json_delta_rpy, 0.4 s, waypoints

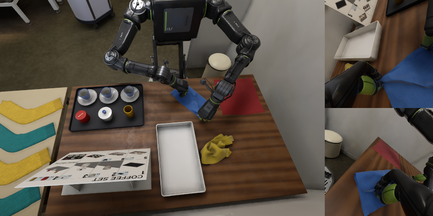R 432 -4 27, 0 5 -100, 8 99 5, 0, tips 16 43 123, 21 55 126, 4 52 124, -12 49 122, -28 51 109. L 599 102 28, -11 21 -97, -63 74 23, 0, tips 15 -44 123, 22 -54 126, 4 -50 124, -13 -47 122, -28 -49 110. Base. Camera 919 -169 802, -44 5 -90, 9 100 1

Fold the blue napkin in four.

{"right": {"position": {"x": 0.2, "y": 0.4, "z": -1.9}, "thumb": {"thumb_x": 1.2, "thumb_y": 14.5, "thumb_z": -6.1}, "index": {"index_x": -0.6, "index_y": -11.8, "index_z": -5.0}, "middle": {"middle_x": 0.6, "middle_y": -2.9, "middle_z": -1.2}, "ring": {"ring_x": 0.0, "ring_y": -0.1, "ring_z": 0.0}, "little": {"little_x": 0.1, "little_y": 0.0, "little_z": 0.0}}, "left": {"position": {"x": -0.5, "y": 0.2, "z": -1.4}, "rotation": {"roll": -1.3, "pitch": -1.3, "yaw": 0.0}, "thumb": {"thumb_x": 1.9, "thumb_y": -15.6, "thumb_z": -7.5}, "index": {"index_x": -1.7, "index_y": 10.9, "index_z": -4.8}, "middle": {"middle_x": 0.1, "middle_y": 3.8, "middle_z": -1.4}, "ring": {"ring_x": 0.0, "ring_y": 0.1, "ring_z": 0.0}, "little": {"little_x": 0.1, "little_y": 0.0, "little_z": 0.0}}, "base": {"forward": -0.2, "left": 0.2, "turn_left": 0.0}}
